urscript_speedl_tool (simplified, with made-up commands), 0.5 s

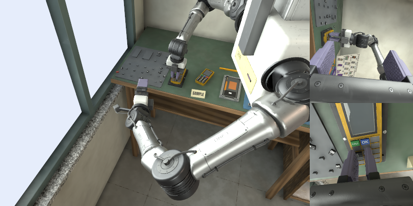R 122 885 1009, 0 100 0, 95 0 -33, 16. L -39 742 741, 9 0 100, 0 -100 0, 94. Base. Camera 1787, 1 74 67, 100 -1 0

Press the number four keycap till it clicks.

right: speedl(in_tool([0.000, 0.007, 0.021, 0.00, 0.00, 0.00]), a=5)
right: rq_move(212)
left: speedl(in_tool([0.000, 0.000, 0.000, 0.00, 0.00, 0.00]), a=5)
left: rq_move(0)
set_base([0.000, 0.000, 0.000])
